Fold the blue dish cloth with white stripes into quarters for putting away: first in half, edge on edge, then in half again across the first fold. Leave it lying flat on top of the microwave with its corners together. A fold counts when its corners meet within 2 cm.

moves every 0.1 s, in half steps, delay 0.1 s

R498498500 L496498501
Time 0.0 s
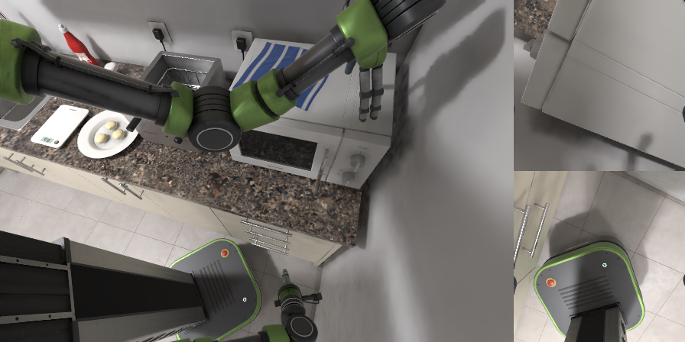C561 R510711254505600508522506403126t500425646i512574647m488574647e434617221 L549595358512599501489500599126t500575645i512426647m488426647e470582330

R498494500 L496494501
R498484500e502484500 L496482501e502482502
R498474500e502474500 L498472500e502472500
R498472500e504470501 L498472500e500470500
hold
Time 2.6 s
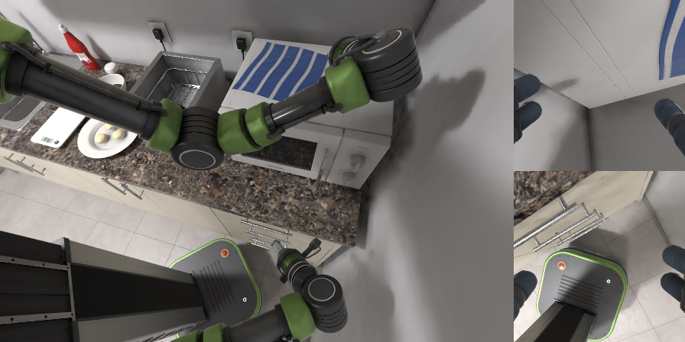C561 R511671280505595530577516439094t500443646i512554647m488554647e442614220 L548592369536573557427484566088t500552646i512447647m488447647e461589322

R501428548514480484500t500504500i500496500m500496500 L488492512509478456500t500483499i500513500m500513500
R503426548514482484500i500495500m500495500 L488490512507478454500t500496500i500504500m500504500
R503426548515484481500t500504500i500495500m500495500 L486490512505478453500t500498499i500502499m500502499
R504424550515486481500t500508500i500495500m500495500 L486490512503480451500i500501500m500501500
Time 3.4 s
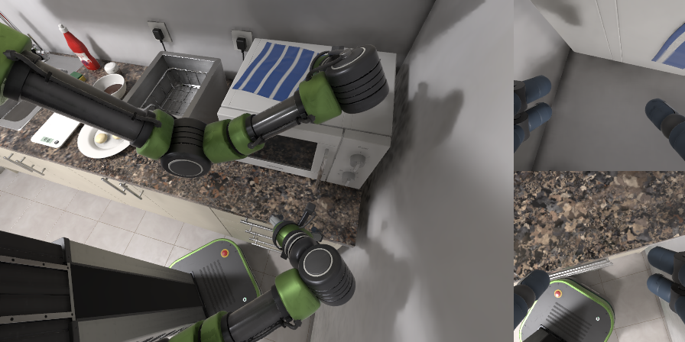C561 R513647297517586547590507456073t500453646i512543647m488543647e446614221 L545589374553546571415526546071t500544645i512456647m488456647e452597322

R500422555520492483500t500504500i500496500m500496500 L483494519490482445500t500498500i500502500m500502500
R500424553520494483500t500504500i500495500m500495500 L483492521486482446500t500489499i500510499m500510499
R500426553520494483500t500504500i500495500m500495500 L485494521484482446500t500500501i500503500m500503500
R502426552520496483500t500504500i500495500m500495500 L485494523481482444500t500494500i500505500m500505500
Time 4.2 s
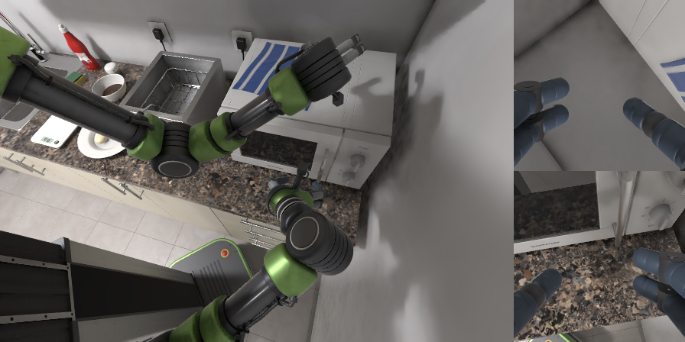C561 R515622315529569566593497462052t500463646i512532647m488532647e451615224 L541587381559524577443579520041t500527644i512469646m488469646e443602326

R502440554518498487500t500505500i500495500m500495500 L494504527471482444500t500499500i500501500m500501500
R502446554518498487500t500506500i500495500m500495500 L497506531469482444500t500502502i500501501m500501501
R502448554518498487500t500506500i500496500m500496500 L501504532467484444500t500497500i500502500m500502500
R503452556518498487500t500506500i500495500m500495500 L501506534465484445500t500491498i500507499m500507499
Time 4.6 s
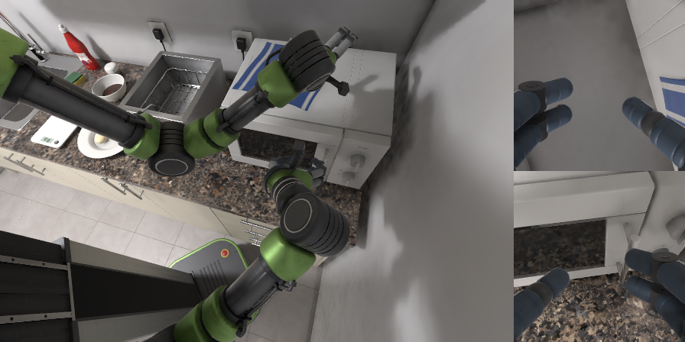C561 R516613323533561572593494463041t500469646i512527647m488527647e453614227 L541588385558519579466594503038t500527645i512472646m488472646e440603328

R503456560516498485500t500503499i500498500m500498500 L504510538461482441500t500498500i500501500m500501500
R506458566516498485500t500510497i500493498m500493498 L507514543456480436500t500492498i500507499m500507499
R507460574516496485500t500503500i500499500m500499500 L510516553451478429500t500504502i500500501m500500501
R508464580516496485500t500505499i500496499m500496499 L513518559444476426500t500504501
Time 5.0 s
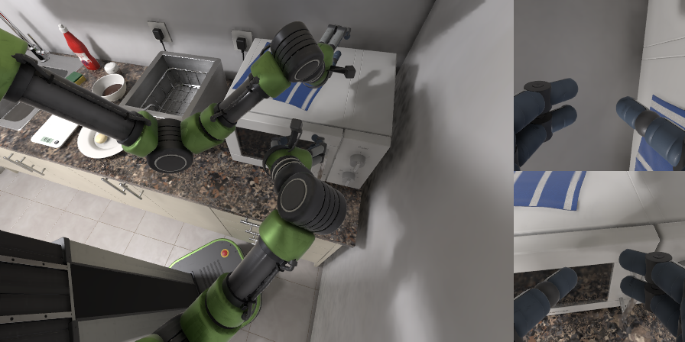C561 R517604335537550578592489463026t500478644i512521646m488521646e458614232 L542590393555517581505597476025t500520644i512477646m488477646e437605332

R509472584512496486500t500498501i500502501m500502501 L512520567440474424500
R507478586510496486500 L511520569438472425500
R507482584508496487500 L507520574438470427500
R504486580508496487500 L503520574439470431500
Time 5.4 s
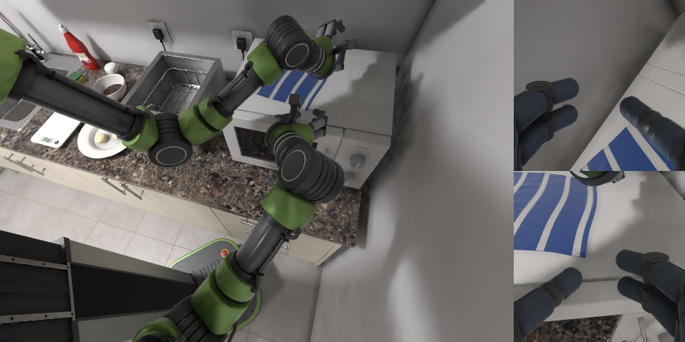C561 R519600349539542582592484465028t500477645i512522647m488522647e463612240 L545594404551523583548572450032t500525645i512476647m488476647e435604337

R501490571506496487500 L500518569444474438500
R499492561504498489500 L497514559451478447500
R498494543503498491500 L494508541463484459500
R498496529 L494504527476488473500
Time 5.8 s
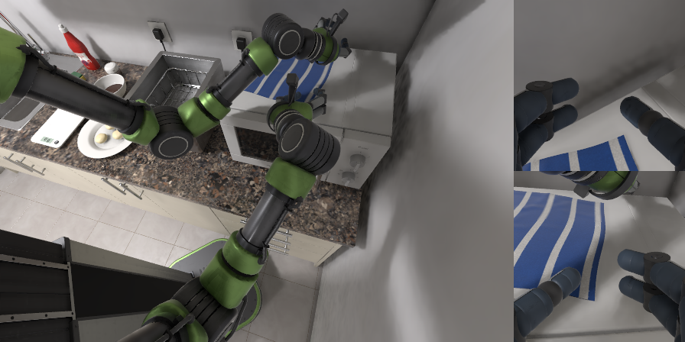C561 R520598360540537584592479466029t500477645i512522647m488522647e466610245 L546597414548532582573537443032t500525645i512476647m488476647e435604341

R498498512502498498500 L496500513488494486500
hold
hold
hold
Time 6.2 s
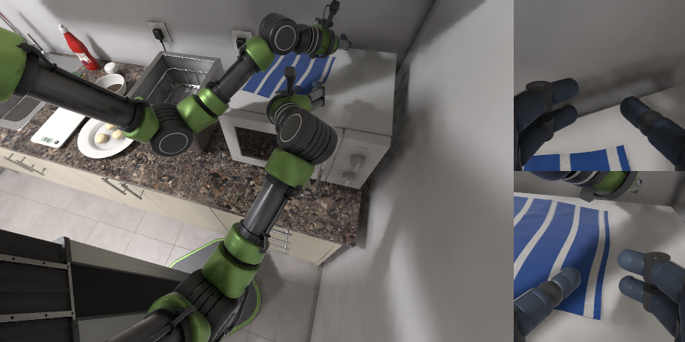C561 R520598364540535585591478466029t500477645i512522647m488522647e467610247 L545598419548536580580521443032t500525645i512476647m488476647e434604342

hold
hold
R497498496 L497498496
R497496496 L497498494
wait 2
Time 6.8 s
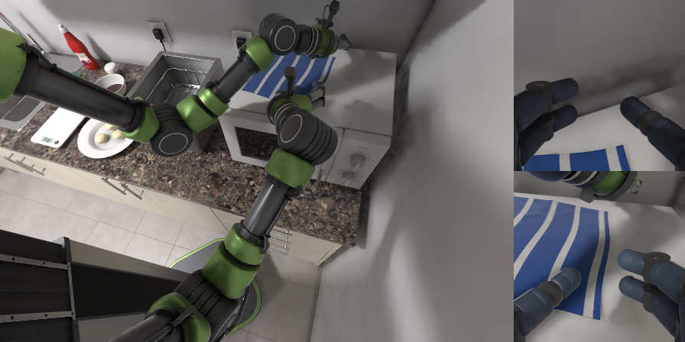C561 R520598364540535585592478466029t500477645i512522647m488522647e467610247 L545598418548535580580521443032t500525645i512476647m488476647e434604342

R497498496
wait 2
R497504505 L493504493
R494512513500502500500 L486512488
R490530528500504500500 L477530479500502498500
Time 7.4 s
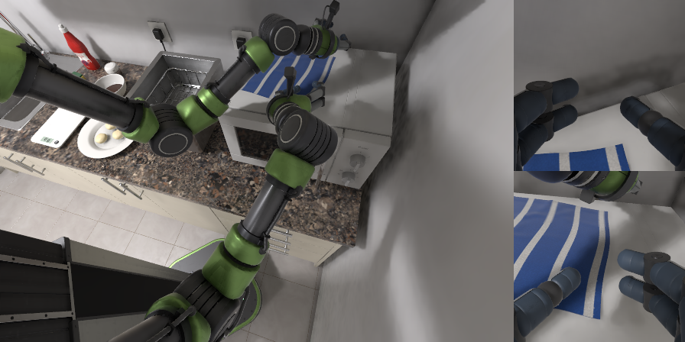C561 R520598364540535585592478466029t500477645i512522647m488522647e467610247 L545598418548535580580521443032t500525645i512476647m488476647e434604342

R488546538500506498500 L472544476500504498500
R491556534 L479556483
R495560523 L489560496
R500556510502500500500 L498556500
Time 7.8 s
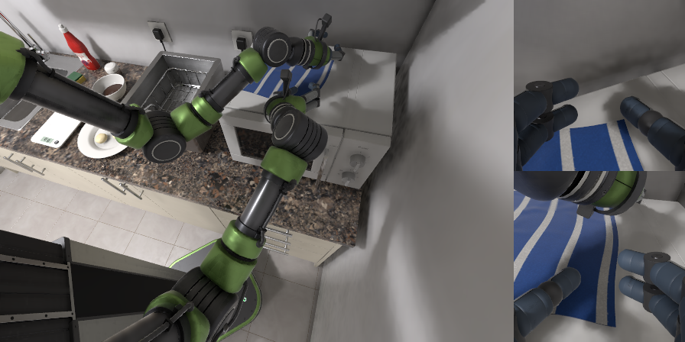C561 R518606370542535584590477464029t500477645i512522647m488522647e465609248 L541606415549535579579520442032t500525645i512476647m488476647e428607338

R500548502 L502546500
R500538498 L502538498
R499530496 L499528496
L497520496
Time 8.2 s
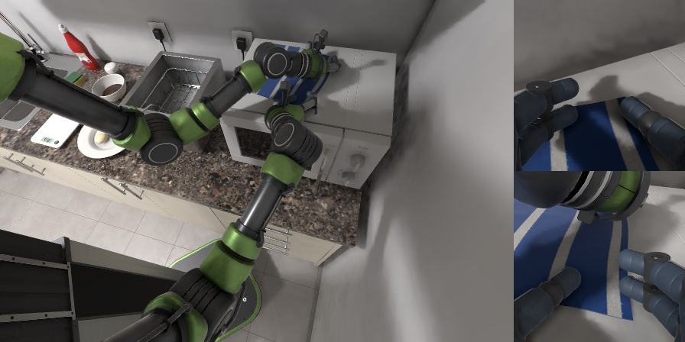C561 R519613371542534584590477464028t500477645i512522647m488522647e465610248 L541613415550535580579521442032t500525645i512476647m488476647e427608338

Lm500501500
Rt500498501
hold
R502518498t500497501m500498500
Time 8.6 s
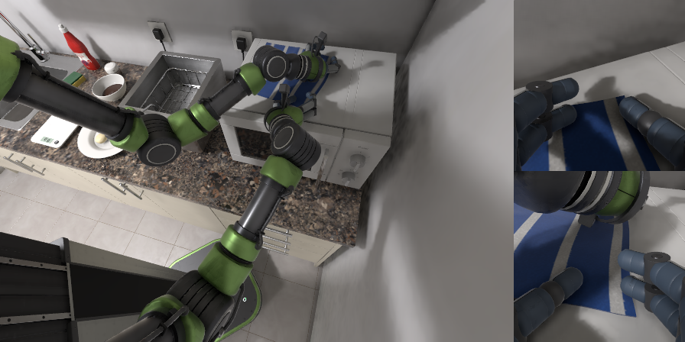C561 R518613371542533585590478464028t500478645i512522647m488523647e465610248 L541613415550534580579520442032t500524645i512476647m488475647e427608338

Rt500496501 Lt500502501
Lm500502500
Rt500496501m500498499
R498520500494500499500t500501500i500498499m500497499 L498518500499500504500t500498499i500503499m500503499
R496520501493500495500t500508498i500493498m500493498 L496518503501500508500t500492498i500507498m500508498
R492520501491500491500t500513496i500489497m500488497 L494518503504500512500t500486496i500511497m500512497
R490518502490500489500t500514495i500489497m500486496 L493518505506500513500t500486495i500511497m500514496
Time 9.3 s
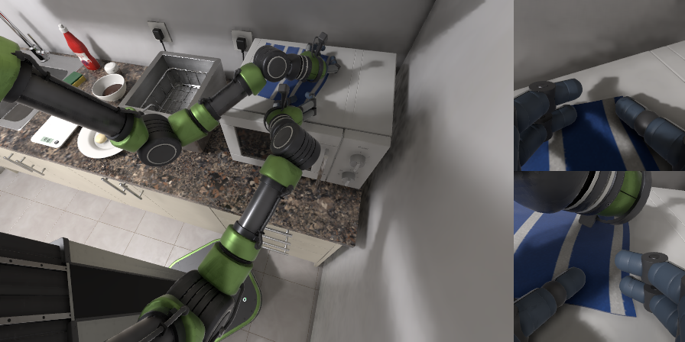C561 R518613371543533584590475464017t500485643i512517645m488523647e465610248 L541613415549533581578524443020t500516643i512482645m488477646e427608338

R488516502493500491500i500491498m500485496 L490516503504500514500t500489496i500509497m500514496
R486514502t500506498m500484496 L490516503i500507499m500514497
R486510504i500496499m500483495 L490514503499500506500t500496499i500505499
R484506504496500503500t500503499i500497499m500482495 L490512502i500504500m500512497
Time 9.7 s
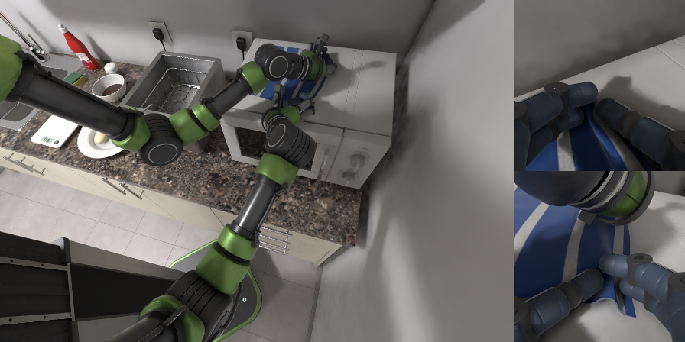C561 R517614372545532583588469464003t500495640i512508643m488522647e464610248 L540613416547533582577530443002t500506639i512492643m488483645e427607338

R486502504t500502500 L490510503t500497500i500504500m500512497
R488498502t500502500i500498500m500484496 L490508502m500511497
R490496502t500502500i500497500m500486496 L490504502t500497500i500503499m500511497
R490494502t500503500 L490500502t500497499i500504499m500510497
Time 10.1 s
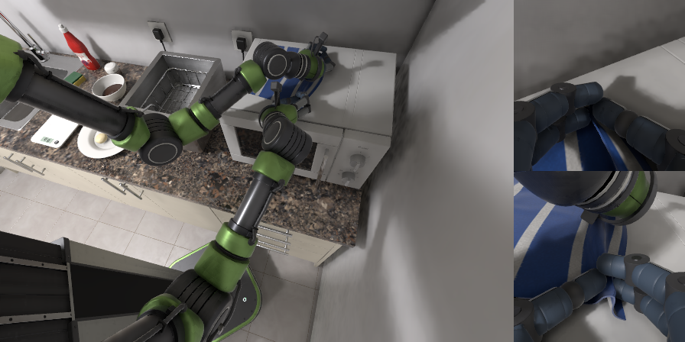C561 R516613372545533583588469464000t500497640i512507643m488513645e464610248 L539613417547533582577531443000t500504640i512494643m488487645e427608338

Rt500503499i500496499m500491497 L492498501t500496499
R494496499t500504499i500495499m500492498 L492496501i500504499m500508498
R494494499 L492494501t500496499i500504499
R492486499500500500500t500501501i500499500m500495499 Lt500495499i500505499m500508498
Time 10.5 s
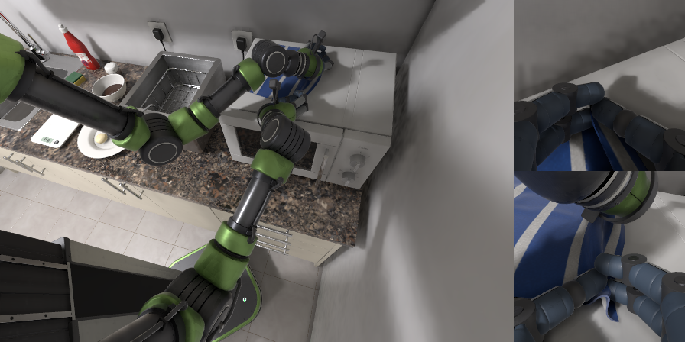C561 R515612373545534583588470465000t500497641i512505644m488508645e463610248 L538612418547534581576530443000t500503641i512495644m488491644e427608338

R488474502498500498500t500498502i500502501m500498500 L494492501500498498500t500497499i500503499m500506498
R481458507495500497500i500501501 L494486501498498498500t500500501i500500501m500503499
R472448512493502495500t500499501m500497499 L488472502495498497500t500501502m500502500
R464442516491502493500i500499500 L481458505493500495500t500501501
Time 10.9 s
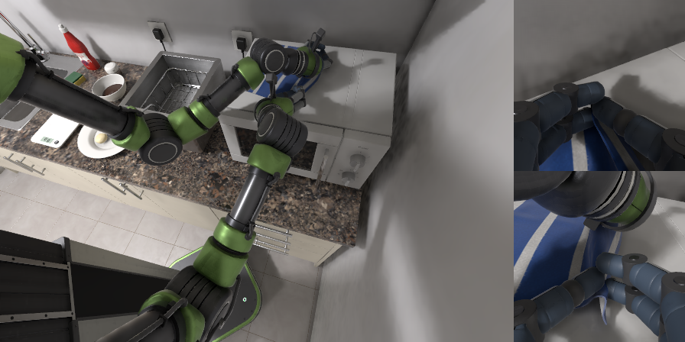C561 R513608374545535582588468465000t500495642i512506645m488508645e463610249 L538611418547535581577529443000t500504642i512495645m488492645e426608338

R458442519491502493500t500501500 L473446510489500494500m500503499
R450448520491502493500m500497499 L466442513489498494500t500499500i500502499
R445458523491502495500i500499500 L458442519487498492500m500503499
R443468525491502495500 L452448519487498492500
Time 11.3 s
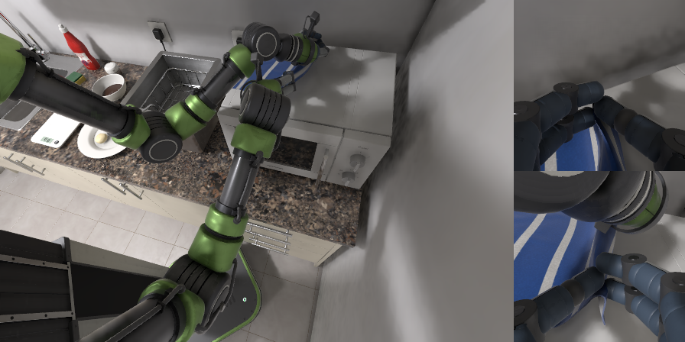C561 R505598378548538579586463466000t500495643i512506645m488508645e463608256 L533602421547538579578522442000t500505643i512495645m488492645e426608340

R449478522493502495500 L449456522487498492500
R458486519495502497500i500498500 L447468524487498494500t500498500
R471492510t500502500 L451478522489498496500m500504499
L460486516493500495500
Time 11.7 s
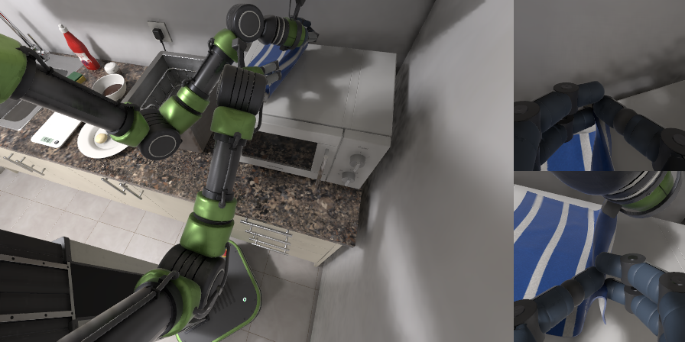C561 R498596382550540577585460466000t500495643i512505645m488508645e461606260 L524596425548543576580515441000t500504643i512495645m488492646e423608343

Rm500496499 L475492508495500497500t500498499i500502499
R499498496500500500500t500502499i500498499
Rm500495499 L496496499
Rt500503499
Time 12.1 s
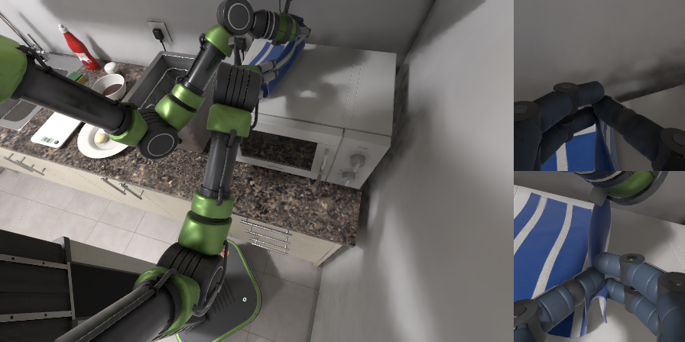C561 R497596382550540577585460466000t500495643i512505645m488508646e461606260 L521595426549544575580512441000t500504643i512495645m488492646e422608343

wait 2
Ri500498499
R497500496 L497498496
R490500500500500498500m500495498 L490498500
R481500505 L481500505497500496500
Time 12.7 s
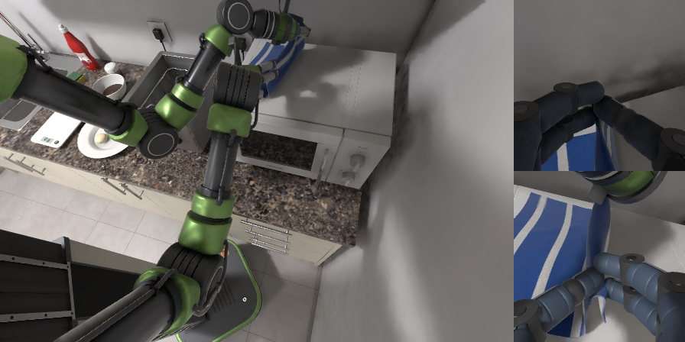C561 R497596382550540577585459466000t500495644i512505645m488507646e461606260 L521595427549544576580512441000t500504643i512495645m488492646e422608343

R466502513499500496500 L466502513497500494500
R452508519499500494500 L452508519495500491500
R443518523497500492500 L445516523495500491500
R443526523497500492500 L445526523492500489500
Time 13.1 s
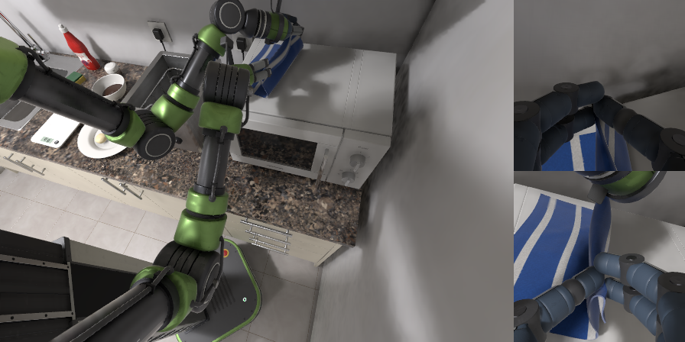C561 R490597385551539577584457467000t500495644i512505645m488507646e458606261 L514597430551544574580507441000t500504643i512495645m488492646e418609343

R448536520497500492500 L451536522492500489500
R454544517497500492500 L456544519492500489500
R462552514497500492500 L464550514492500489500
R469550511499500492500 L469548511492500489500
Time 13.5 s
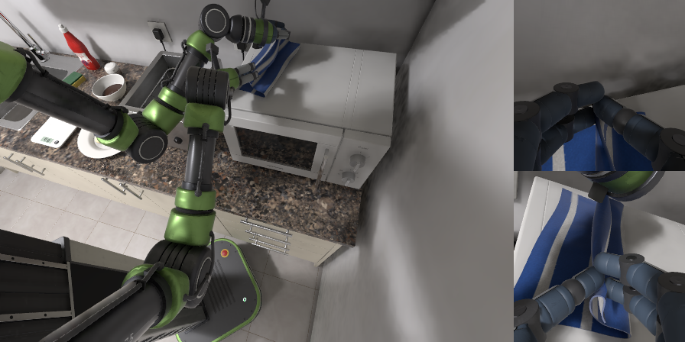C561 R482604389553539576582452467000t500495644i512505645m488507646e455606262 L507603434554544572580499440000t500504643i512495645m488492646e413611341

R477542508 L477542508
R483528505499500496500 L484528504497500494500
R488516502t500499500i500501500m500498499 L488514504t500501500i500499500m500502499
R490510500t500493501i500506501m500504500 L488506502t500508502i500494501m500496500
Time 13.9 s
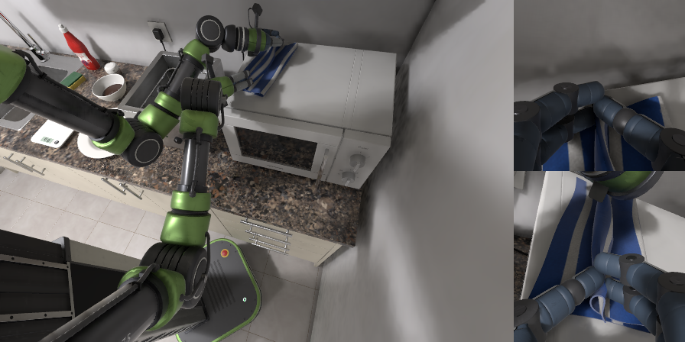C561 R479610391554538575580450468000t500495644i512505645m488507646e453606261 L504609435555544571580495441000t500505643i512495645m488492646e410612339

R492506499t500489502i500510502m500508501 L490500503t500511502i500490501m500493500
R492504499t500491502i500508502m500507501 L490498502t500510502i500492502m500493501
R492502499t500492501i500508501m500508500 L492496501t500509501i500492501m500493501
R492498499 L492494501i500494500m500494500
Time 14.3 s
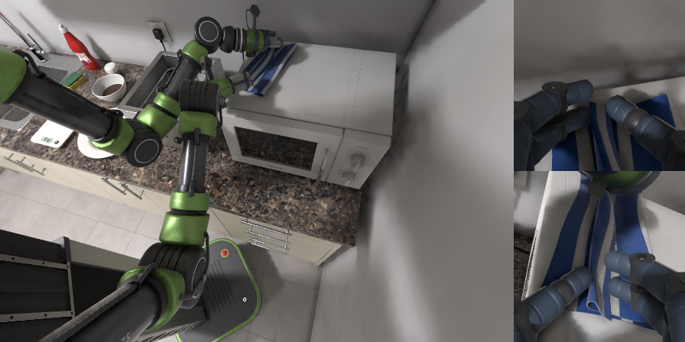C561 R478611391554538575580450468013t500484646i512514647m488514647e453606261 L502610436555544571580495440014t500516645i512485647m488485646e410612339

R492496499t500494500i500507500m500506500 L492492501t500506500i500494500m500494500
R494490499t500498500i500503500m500503500 L494486501t500502500i500498500m500498500
R497478496t500499500 L500474498
R507468493t500501500i500499500m500499500 L509466493t500498500
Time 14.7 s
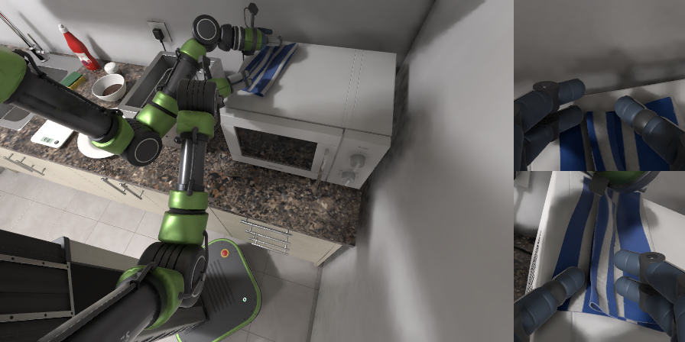C561 R477610392554538575580450468022t500480646i512519647m488519647e453606262 L501608437555544571580495441023t500521646i512481646m488481647e410611340

R522464484505498505500 L521468481507500505500t500499500
R533466477510498513500 L530476469512500510500
R538476470515496520500 L535486462521500517500
R536484468518496526500 L534494460526500522500
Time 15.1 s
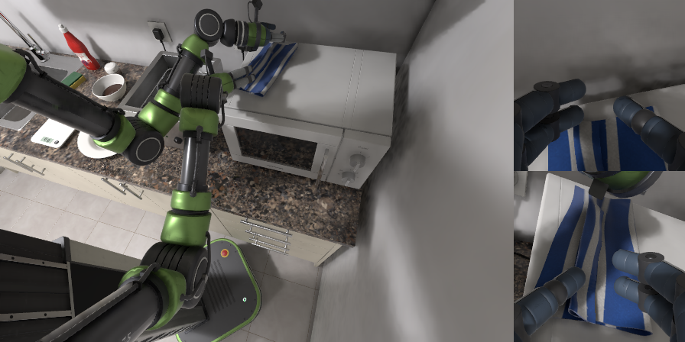C561 R481605389551537578583456467021t500481646i512518647m488518647e455607260 L506604434553542573580502440021t500520646i512481646m488481647e412611340

R534492469520496527500 L532498459530502524500
R530494473520498527500 L527498464530502522500
R523498478517498522500 L522498470523502519500
R516498485513498516500 L515498477516500514500
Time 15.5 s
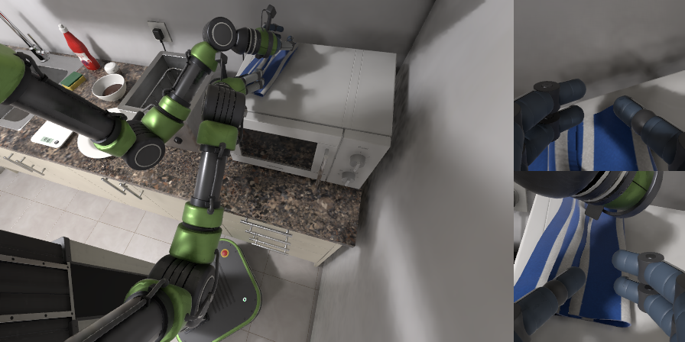C561 R486604385545536582589471464021t500481646i512518647m488518647e457608255 L510604429549537579579520442021t500520646i512481646m488481647e413612337

hold
R503498493 L503498491505500503500
hold
R499498496
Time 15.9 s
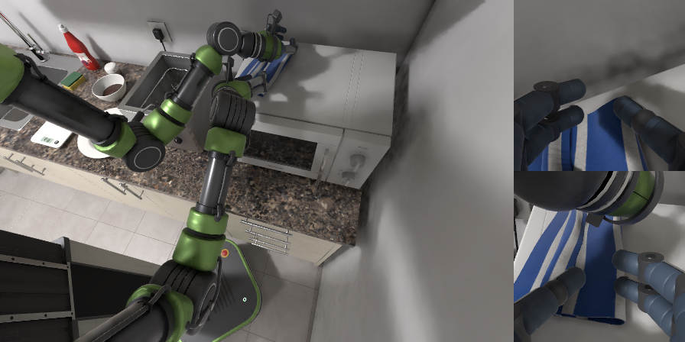C561 R488604384542535584591477464021t500481646i512518647m488518647e457609253 L511604427548535581578527443021t500520646i512481646m488481647e413612336

hold
Li500501500m500501500
R499502496 L500504498
R499510496500500498500t500501500i500499500m500499500 L498510498t500499500m500501500
R499520496 L498520498502500502500t500497499i500501500m500502500
R499526496499500496500t500501500 L497524496t500499500m500501500
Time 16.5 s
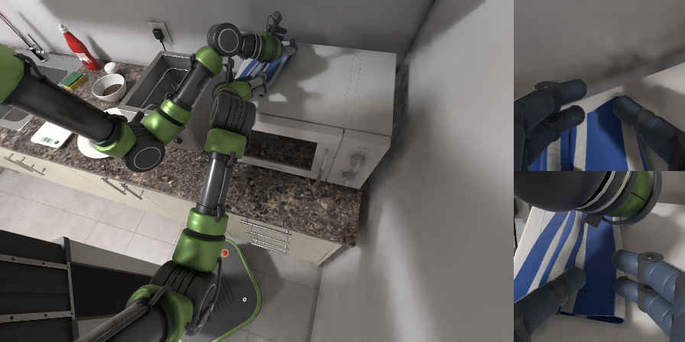C561 R488605384542535584590476464019t500481646i512518647m488518647e457609252 L511605427548535581577527443019t500519645i512482646m488482646e413612336

R499532496 L497530496
R499536496 L497534496
R499538496 L497536496
R499536496t500498500i500501500m500501500 L498536498t500502500i500498500m500498500
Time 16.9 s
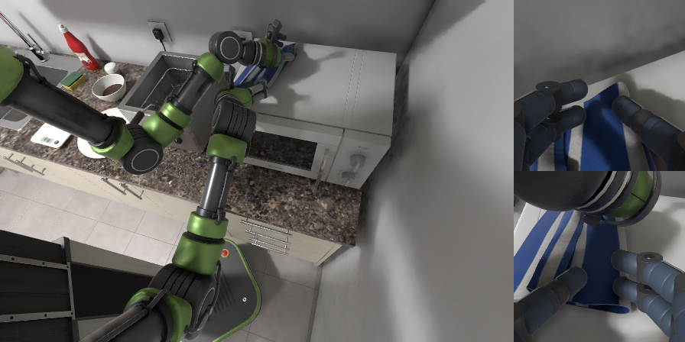C561 R488610384543534584590475464019t500482646i512518647m488517647e457610251 L511610427547534581577528443019t500519645i512483646m488483646e412612335

R499526496500500502500i500502500m500502500 L498526498498500498500t500503500i500497500m500497500
R495514497501500506500i500501500 L496514501497500494500t500502500i500498500m500498500
R494514499501500508500t500494500i500504499m500505500 L494512501493500495500t500507500i500496500m500494500
R494514501502500510500t500495500i500501499m500503500 L492512503493500495500t500506501i500498501m500496501
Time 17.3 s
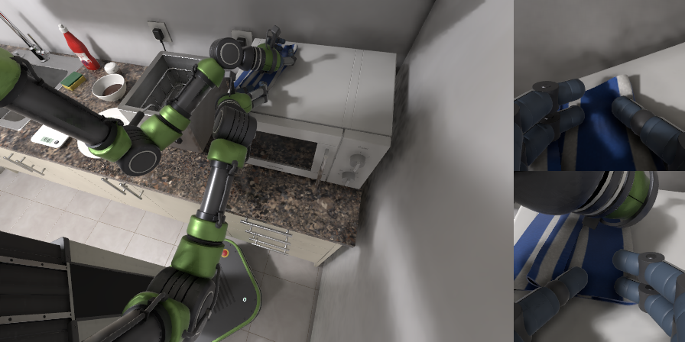C561 R487613384542533584590477464021t500482645i512519647m488520646e457610250 L511613427548533581578525443021t500519645i512480646m488481646e411612334

R494512501502500510500t500489501i500506500m500507500 L493512505493500495500t500511501i500495500m500490501
R494512501500500510500t500491501i500503500m500505500 L491512505493500495500t500509501i500498500m500491501
R492512501500500510500t500487501i500506501m500509501 L491512505493500495500t500514501i500494500m500485502
R492512501499500508500t500489501i500503500m500507501 L491512505493500495500t500511501i500498500m500486502
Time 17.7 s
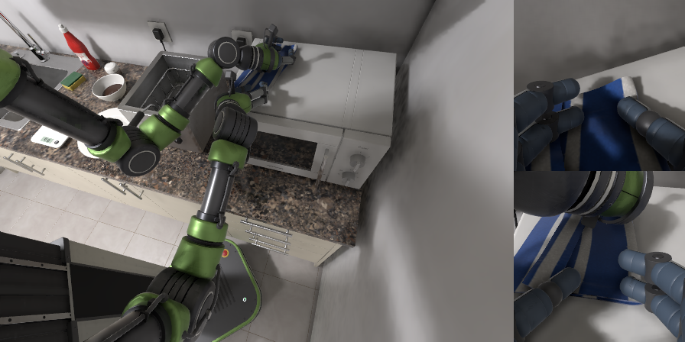C561 R487613384541534585591481463030t500476645i512523646m488524646e457610250 L510613428550534580579521442028t500523645i512476647m488481645e410612334

R490514502501500508500t500486500i500506500m500512500 L491512505t500516501i500494500m500480502
R490514502i500503500m500510501 L491512505493500497500t500513501i500499500m500481502
R490514502499500506500t500485500i500506500m500513500 L491512505t500519500i500493500m500473502
R492514501499500506500m500512501 L493512505493500497500t500515501i500497500
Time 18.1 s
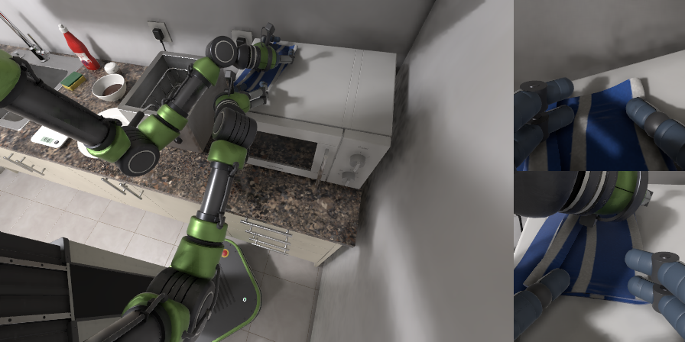C561 R485613385540534585592485463046t500467644i512529647m488531646e456610250 L508613429550534579580517442048t500533645i512471647m488464647e410613334

R492514501t500485500i500506500m500514500 L494514503t500517500i500493500m500490500
R492514501499500506500t500487501 L494514503496500499500t500516500i500493500m500502500
R492514501t500486500i500506500m500515500 L496514503t500515500m500506500
R492512501t500486500 L496514503498500500500t500514499i500493500m500504500
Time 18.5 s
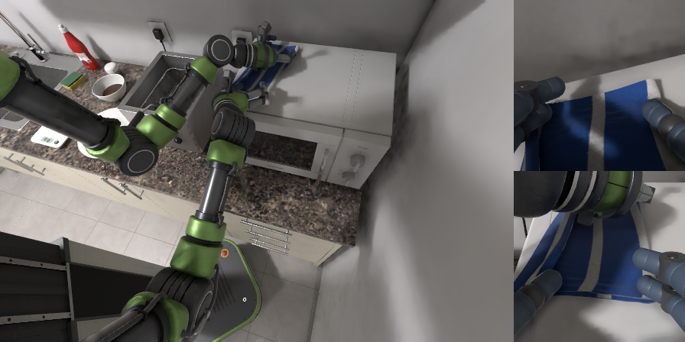C561 R484613385539534585592487463057t500461645i512534647m488537646e456610250 L507613430551534579580514442066t500543645i512465647m488457647e409613334

R492514501499500504500t500485500i500506500m500515500 L496514503
R492514501 L494514503498500502500t500511499i500495500m500497500
R490514502t500487500i500505500m500508500 L494514503496502503500t500509500i500496500m500495500
R490512502498498500500m500496501 L494514503t500507501
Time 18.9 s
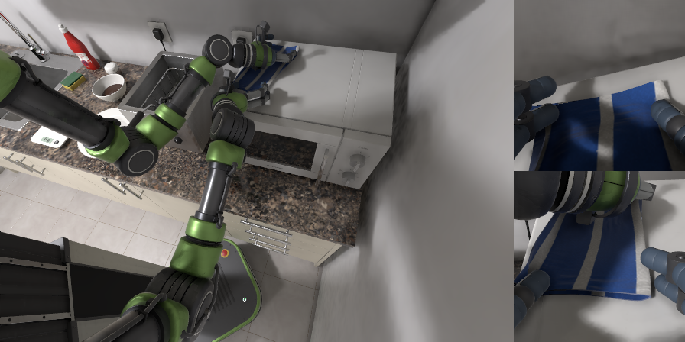C561 R484613385539534586592490462077t500451645i512540647m488551646e456610250 L507613430552534579580513442072t500549644i512459647m488461646e409613334

R490512502t500493500m500492501 Lm500493501
Rt500496500m500491501 L496514501498500502500t500505500m500492501
R494512501496498499500t500498500m500494500 Lt500507500m500491501
R494512501t500501500m500494500 Lt500498500i500503500m500502500
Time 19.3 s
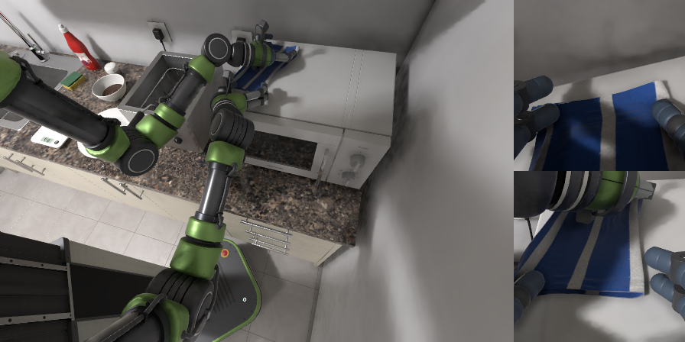C561 R483613386538534586592491462080t500448645i512542647m488547647e456610250 L506612430552535578580512441074t500550645i512457647m488461646e409613334

Rt500502500m500494500 Lt500491500i500507500m500506500
Rt500503500m500494500 Lt500487499i500510499m500510499
Rt500503500m500493500
Rt500504500 L498514500t500492499i500506499m500510499
